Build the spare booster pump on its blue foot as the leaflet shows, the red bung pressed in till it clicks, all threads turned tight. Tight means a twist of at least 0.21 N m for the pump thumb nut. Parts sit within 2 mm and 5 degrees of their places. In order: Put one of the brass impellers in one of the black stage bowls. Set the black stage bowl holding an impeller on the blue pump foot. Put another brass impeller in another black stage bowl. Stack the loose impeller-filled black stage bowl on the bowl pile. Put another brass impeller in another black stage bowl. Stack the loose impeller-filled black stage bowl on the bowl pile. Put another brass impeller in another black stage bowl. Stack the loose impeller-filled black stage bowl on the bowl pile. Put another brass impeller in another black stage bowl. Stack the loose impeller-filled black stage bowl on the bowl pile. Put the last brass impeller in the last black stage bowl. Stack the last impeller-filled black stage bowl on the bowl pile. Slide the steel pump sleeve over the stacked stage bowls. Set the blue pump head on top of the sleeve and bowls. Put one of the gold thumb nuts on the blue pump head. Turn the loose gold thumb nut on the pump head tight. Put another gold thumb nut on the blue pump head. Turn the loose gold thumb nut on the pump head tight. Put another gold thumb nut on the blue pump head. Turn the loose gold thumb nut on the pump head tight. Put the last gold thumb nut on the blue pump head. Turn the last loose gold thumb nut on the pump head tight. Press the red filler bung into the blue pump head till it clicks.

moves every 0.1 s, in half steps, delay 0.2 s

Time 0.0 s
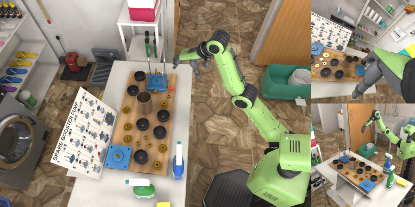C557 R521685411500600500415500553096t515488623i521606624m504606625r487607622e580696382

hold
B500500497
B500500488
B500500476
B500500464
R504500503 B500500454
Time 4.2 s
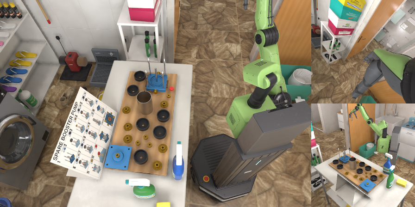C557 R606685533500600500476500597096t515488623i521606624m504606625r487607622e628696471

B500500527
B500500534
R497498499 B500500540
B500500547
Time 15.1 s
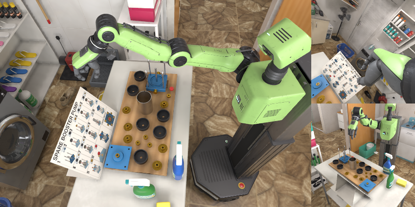C557 R423663384493600502403493477019t515523624i515571625m506543575r490540566e507659406

R477608485502494499500
R481608485499496498500
R488608486499496498500
R494610488499496498500
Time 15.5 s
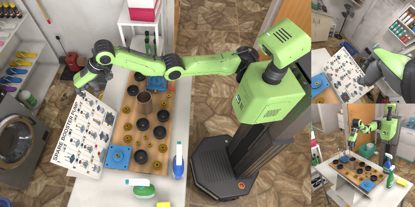C557 R418683382494600503404495473019t515523624i515571625m506543575r490540566e504673404

R499610489499496498500
R502610490499496498500
R507610492501496497500
R514608493501496497500
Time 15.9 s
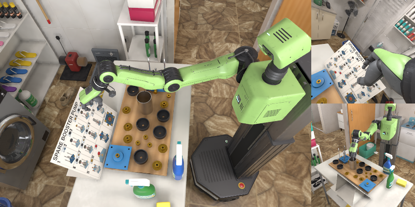C557 R416707379495600502405496470019t515523624i515571625m506543575r490540566e504692403

R519608493499496498500
R524608495499496498500
R529606494499496498500
R534606496499496498500
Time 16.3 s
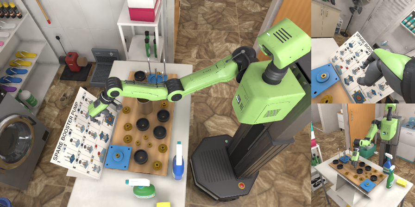C557 R419730377497600502405498467019t515523624i515571625m506543575r490540566e508711403

R538604496499498498500
R544602498499498498500
R547598501499498498500
R550592502499498498500
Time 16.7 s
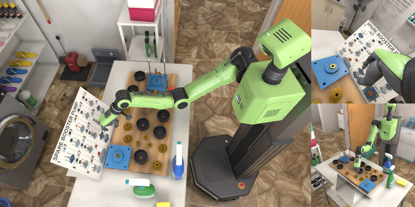C557 R426753376498600501406498465019t515523624i515571625m506543575r490540566e516729403

R546576502499498498500
R537558502
R523536502499500498500
R513518500
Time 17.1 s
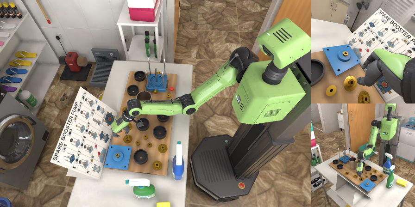C557 R436773377499600500407499464019t515523624i515571625m506543575r490540566e527743403

R504506500
hold
R500500500
hold
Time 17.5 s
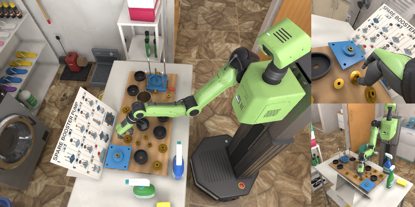C557 R440778377500600500407500464019t515523624i515571625m506543575r490540566e530747403

hold
R500516504500502500500
R497534508
R499542507500502500500
R500536504500502500500
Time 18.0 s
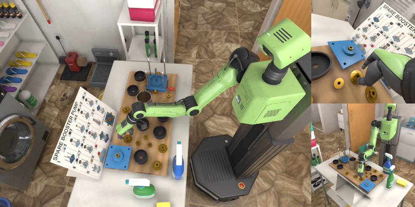C557 R440780377500600500407500464019t515523624i515571625m506543575r490540566e531747403

R501526502
R500512500
R500504500
hold
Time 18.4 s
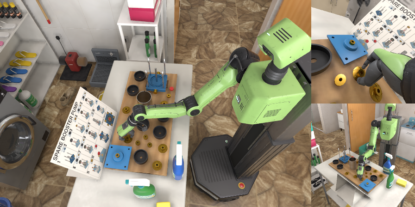C557 R439787378500600500406500465019t515523624i515571625m506543575r490540566e532748404

Rt500505500i500496500
Rt500506500i500495500
Rt500506500i500495500
Rt500505500i500494500
Rt500504500i500495500
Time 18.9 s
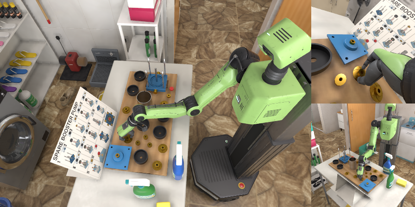C557 R439787378500600500406500465015t515526625i515568626m506543574r490540566e532749405

Rt500501499i500497499
Rt500505498i501494498m500500498r500500499
Rt501509497i502490497m500500497r500500497
Rt501511497
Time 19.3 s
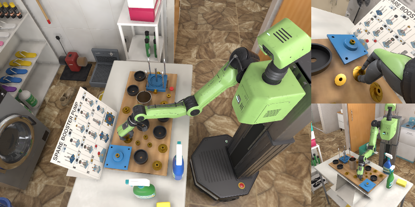C557 R439787378500600500406500465010t515529624i515564626m506543574r490540566e532749405

Rm500500497r500500497
Rm500500497r500500497
Rm500500497
Rm500500497r500500497
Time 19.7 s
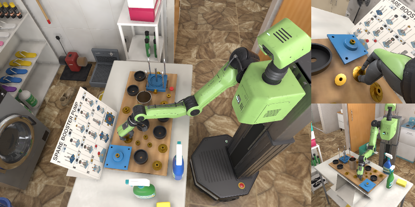C557 R439787378500600500406500465008t515531624i516563625m506544571r490540563e532749405

R500498500
R500486500m500500497r500501497
R502470504
R516458523500506500500t502510498m500500497r500501498
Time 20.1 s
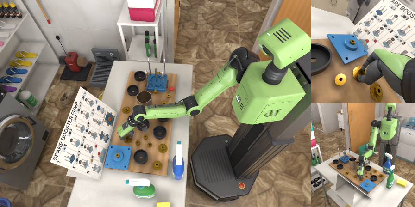C557 R439787378500600500406500465008t515531624i516563625m506544568r490540559e532748405

R534456545500510500500
R553462561498514501500i500491497m500501498r500501499
R565468566498516501500
R570478563500516500500
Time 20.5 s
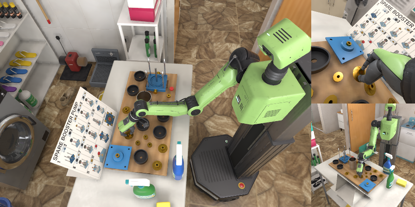C557 R443779383500600500405500469008t515531624i516563625m506544565r490541557e534751406

R568488555500514500500m500501499r499501499
R551506539500510500500
R531522522501506497500
R514524511
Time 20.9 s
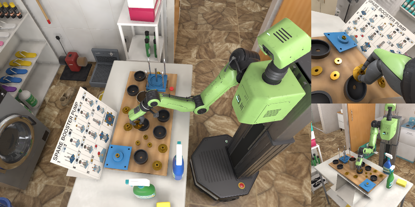C557 R458774397498600499402498481008t516531624i515563625m506545563r490543556e547761415

R504516503
hold
hold
hold
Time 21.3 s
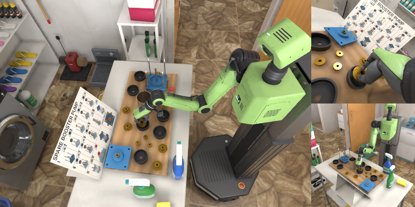C557 R461778399499600500402499483008t516531624i515563625m506545563r489543556e550762416

R500500500
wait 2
R500506504496506497500
R501516506496510496500
R501528506496508496500
R500532504498506496500
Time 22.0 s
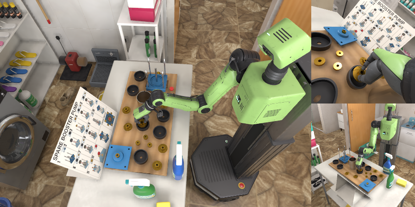C557 R461779399500600498401500485008t516531624i515563625m506545563r489543556e550762416

R499526503
R500514500
R502506499
hold
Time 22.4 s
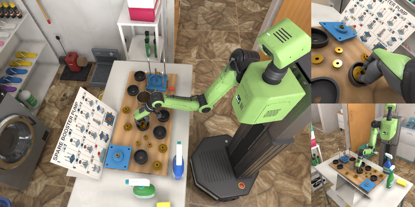C557 R461785400502600497401502489008t516531624i515563625m506545563r489543556e551763417

R500500500
hold
Rt500507498i501493498
Rt500502499i500498499
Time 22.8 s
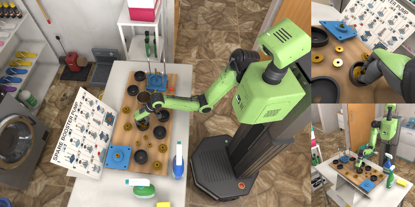C557 R461786400502600497401502489008t516531624i515563625m506545563r489543556e551763417

Rt500499500i500501500
Rt500498500i500502500
Rt500497500i500503500
hold
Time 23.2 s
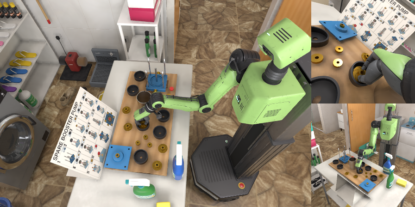C557 R461786400502600497401502489010t515530624i515565625m506545563r489543556e551763417

Rt500498500i500501500m500500501r500500501
Rt500498500m500499505r500499505
Rm500498507
Rm500500505r501499505
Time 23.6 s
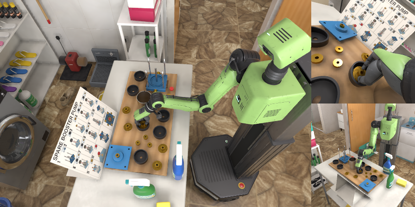C557 R461786400502600497401502489014t515527624i515567625m506545564r489543557e551763417

Ri500501500m500501504r501499505
Rm500501503
Rr500499504
R500498500m500500502
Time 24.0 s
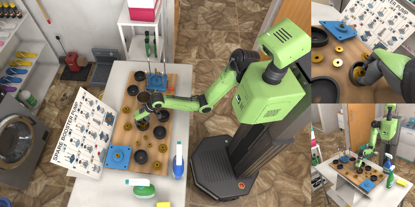C557 R461786400502600497401502489015t515526624i515568625m506545570r490541563e551763417

R500482500i500499500m500500502
R500464500
R500456500
R500458500m500499501
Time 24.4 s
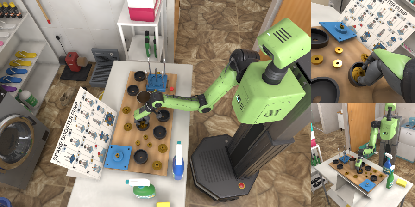C557 R461783400502600497401502489016t515526624i515568625m506545572r490540566e551763417

R500472500500500500500
R500486500m500499501
R500494500
hold
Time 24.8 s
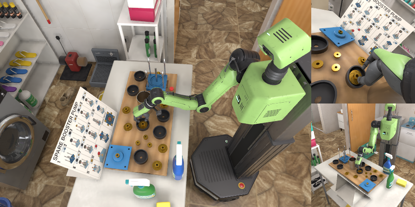C557 R461776400502600497401502489015t515526624i515568625m507544574r490540566e548761417

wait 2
Rt500496501i500506501m499500504
Rt500485502i500518502m499501519
Rt500472501i503526501m497529544
Rt500469498i507530498m498553545
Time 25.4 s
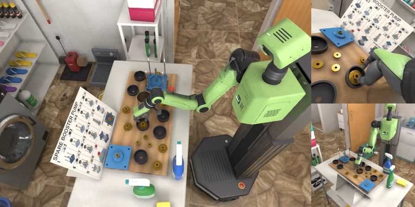C557 R461776400502600497401502489018t515524625i515571626m506543576r490540566e547761417

Rt500476497i505519498m499553530
Ri506512498m503539508
Ri503504499m503518500
hold
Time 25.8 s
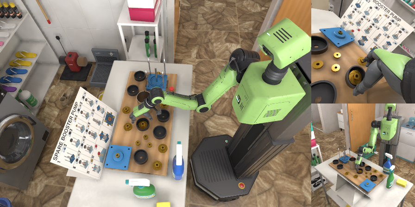C557 R461776400502600497401502489096t515489623i522604625m504598626r490540566e547761417

hold
R502504499498500505500m500501500
R504510498497500513500
R510516497497500520500
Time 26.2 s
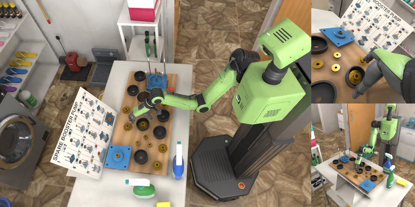C557 R461776400502600497401501489096t515488623i524604625m507606625r490540566e547761417

R515520499496500527500
R522518500496500531500
R525512501494502532500
R530504503494502532500
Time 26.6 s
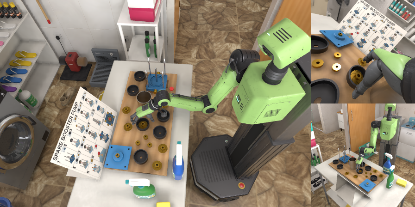C557 R463779400485599494402485489096t515488623i524604625m507606625r490540566e557765417

R532500502494502532500t500503501i500496500m500495500
R528496502496502527500t500511501i500488500m500488500
R521494503497500520500t500511501m500488500
R514496502499500512500t500512500i500493499m500488500
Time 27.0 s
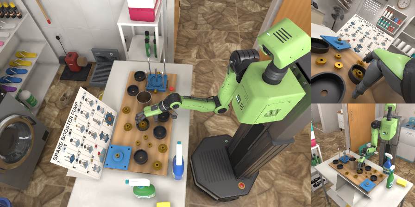C557 R468780400463592490408462492096t515490624i523601626m506604625r490540566e574770419

R507498501498500505500t500511500i500492499m500488500
Rt500512500i500488500m500488500
R502500499500500500500t500513500i500488500m500488500
Rt500511500i500488500m500488500
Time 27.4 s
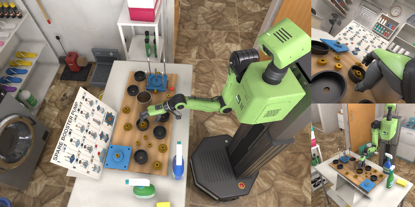C557 R471778401455589489411455493063t515507625i523585625m506585625r490540566e582771420

Rt500510500i500488500m500488500
Rt500509500i500488500m500488500
Rt500509500i500488500m500488500
Rt500510500i500495500m500495500
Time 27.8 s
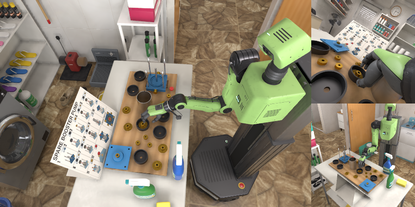C557 R471778401456589489411455492039t515519625i523572625m506572625r490540566e582771420

Rt500506500i500498500m500498500
Rt501504499i500497499m500497499r500500499
Rt500503500i500498500m500498500r500499500
R500502500t500503499r500500499
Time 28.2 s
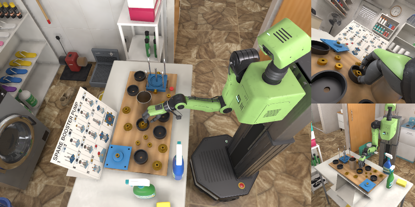C557 R471778401456589489411455492021t515528625i523565625m506565625r490540566e582771420

R500514500t500501500r500500501
R500528500t500502500i500499500m500498500r500501500
R500534500t500500501m500499500r500500501
R500532500t500502499i500498499m500498499r500500499
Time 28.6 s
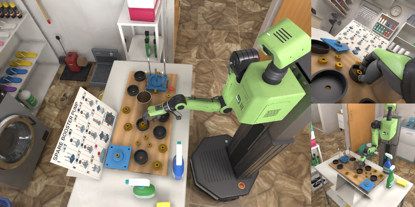C557 R471780401456589489411455492017t515531624i523563625m506563625r490540566e582771420

R500522500t500499500i501500500m500501500r500499500
R501512502t500499500i500501500
Rt500499501
R500502500
